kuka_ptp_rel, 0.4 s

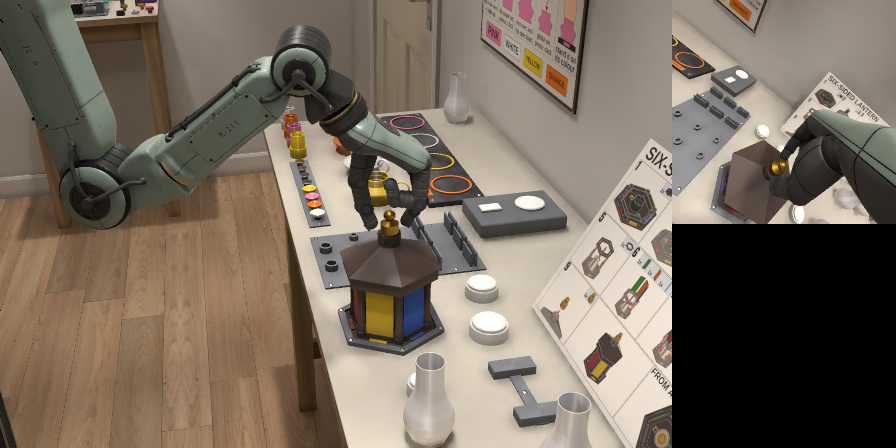R joints 36 7 122 10 -96 -16, 496 -233 1031, -5 -1 -100, 96 -27 -5, 18, tips 19 31 149, 20 82 150, 8 54 88, -14 48 80. Torso joints 767. Base. Camera 20 -1108 1556, 36 80 -47, 90 -43 -3

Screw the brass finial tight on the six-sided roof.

PTP_REL {A1 -0.01, A2 5.63, A3 4.99, A4 0.39, A5 -10.43, A6 1.99}
GRIP(21.6)
SET_thumb({thumb_x 0.0, thumb_y -1.3, thumb_z 0.2})
SET_middle({middle_x 0.1, middle_y -1.8, middle_z 2.2})
